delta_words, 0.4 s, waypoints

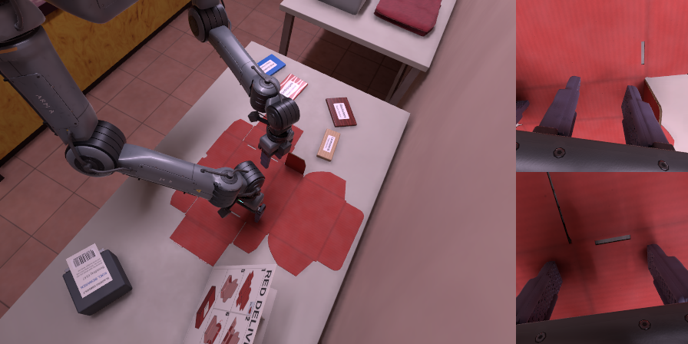R 36 917 375, 0 100 0, -86 0 52, 94. L 116 835 513, -2 100 -4, 75 4 66, 47. Base. Camera 1732, 8 87 48, 100 -9 0

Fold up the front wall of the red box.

R left 3 down 11 away 3 tipaway 0 L left 72 down 19 away 31 tipaway 1 cw 30 tipright 2 open 21 B500500500
